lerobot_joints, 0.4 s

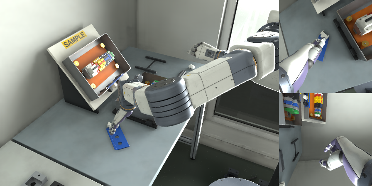R joints 29 41 -78 125 -51 -73 34, 497 -119 191, 83 -41 -37, 55 72 43, 17, tips 15 24 124, 15 69 126, 7 43 74, -10 41 66, -22 39 59. L joints 72 79 -103 105 76 -50 54, 424 388 80, -38 -31 -87, -84 -28 47, 29, tips 56 -104 74, 27 -144 96, 5 -153 102, -18 -145 98, -39 -120 88. Torso joints 779. Base. Camera -140 972 837, 55 -60 -59, -73 -68 0
{"right_j1.pos": 29.1, "right_j2.pos": 41.2, "right_j3.pos": -77.7, "right_j4.pos": 125.0, "right_j5.pos": -51.0, "right_j6.pos": -72.5, "right_j7.pos": 33.6, "right_grip.pos": 18, "right_thumb_x.pos": 15.0, "right_thumb_y.pos": 24.3, "right_thumb_z.pos": 124.3, "right_index_x.pos": 14.9, "right_index_y.pos": 69.4, "right_index_z.pos": 125.6, "right_middle_x.pos": 6.7, "right_middle_y.pos": 43.1, "right_middle_z.pos": 73.7, "right_ring_x.pos": -9.8, "right_ring_y.pos": 40.7, "right_ring_z.pos": 65.6, "right_little_x.pos": -21.6, "right_little_y.pos": 39.2, "right_little_z.pos": 59.3, "left_j1.pos": 72.5, "left_j2.pos": 78.6, "left_j3.pos": -102.6, "left_j4.pos": 104.7, "left_j5.pos": 75.8, "left_j6.pos": -50.3, "left_j7.pos": 54.5, "left_grip.pos": 31, "left_thumb_x.pos": 55.9, "left_thumb_y.pos": -103.9, "left_thumb_z.pos": 74.0, "left_index_x.pos": 26.8, "left_index_y.pos": -143.7, "left_index_z.pos": 96.4, "left_middle_x.pos": 4.6, "left_middle_y.pos": -153.1, "left_middle_z.pos": 102.4, "left_ring_x.pos": -18.2, "left_ring_y.pos": -144.9, "left_ring_z.pos": 97.7, "left_little_x.pos": -39.3, "left_little_y.pos": -120.4, "left_little_z.pos": 88.4, "t1.pos": 778.8, "forward.pos": 0.0, "left.pos": 0.0, "turn_left.pos": 0.0}

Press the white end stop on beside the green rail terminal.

{"right_j1.pos": 29.1, "right_j2.pos": 41.2, "right_j3.pos": -77.7, "right_j4.pos": 125.0, "right_j5.pos": -51.0, "right_j6.pos": -72.5, "right_j7.pos": 33.6, "right_grip.pos": 17, "right_thumb_x.pos": 14.8, "right_thumb_y.pos": 24.4, "right_thumb_z.pos": 124.3, "right_index_x.pos": 14.8, "right_index_y.pos": 69.5, "right_index_z.pos": 125.6, "right_middle_x.pos": 6.7, "right_middle_y.pos": 43.3, "right_middle_z.pos": 73.4, "right_ring_x.pos": -9.8, "right_ring_y.pos": 40.8, "right_ring_z.pos": 65.7, "right_little_x.pos": -21.2, "right_little_y.pos": 39.2, "right_little_z.pos": 59.1, "left_j1.pos": 69.3, "left_j2.pos": 80.5, "left_j3.pos": -100.9, "left_j4.pos": 102.7, "left_j5.pos": 71.0, "left_j6.pos": -35.0, "left_j7.pos": 63.0, "left_grip.pos": 31, "left_thumb_x.pos": 55.8, "left_thumb_y.pos": -103.9, "left_thumb_z.pos": 74.1, "left_index_x.pos": 26.8, "left_index_y.pos": -143.3, "left_index_z.pos": 96.7, "left_middle_x.pos": 4.5, "left_middle_y.pos": -152.6, "left_middle_z.pos": 103.2, "left_ring_x.pos": -17.9, "left_ring_y.pos": -144.5, "left_ring_z.pos": 98.3, "left_little_x.pos": -40.3, "left_little_y.pos": -122.9, "left_little_z.pos": 84.9, "t1.pos": 778.8, "forward.pos": -0.1, "left.pos": 0.0, "turn_left.pos": 0.0}
